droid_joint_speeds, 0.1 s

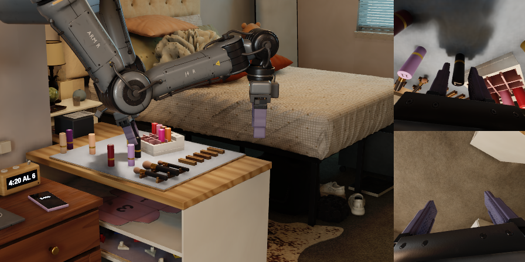R joints 24 -9 -33 83 18 -109 17, 500 7 1078, 0 0 -100, 0 100 0, 94. L joints 18 -3 119 88 -35 -87 -90, 97 569 871, 33 -3 -94, 10 100 0, 38. Torso joints 731. Base. Camera 423 -1424 1460, -5 96 -27, 100 5 0

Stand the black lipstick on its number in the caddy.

[0.00, 0.00, 0.00, 0.00, 0.00, 0.00, 0.00, 0.00, -0.01, 0.01, -0.01, -0.02, -0.01, -0.01, -0.02, 0.86, 0.000, 0.000, 0.000, 0.00]
